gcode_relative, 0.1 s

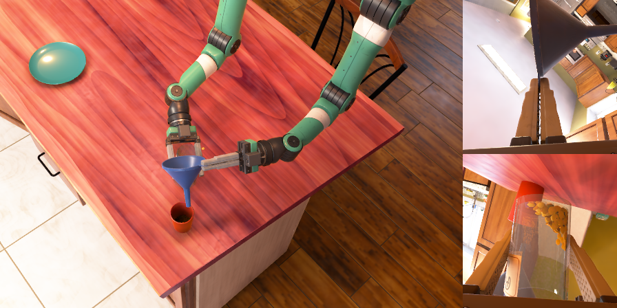R 462 -101 90, 75 61 -25, -66 72 -21, 68. L 495 -25 257, 75 -64 19, 55 42 -72, 1. Base. Camera 1049 264 1355, -48 -19 -86, -47 88 6

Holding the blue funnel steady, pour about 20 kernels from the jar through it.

T1 G91 G1 X0.0 Y0.0 Z0.0 A0.0 B0.0 C0.0 S58.1
T2 G91 G1 X6.5 Y3.9 Z-4.0 A-3.3 B2.8 C0.4 S0.0
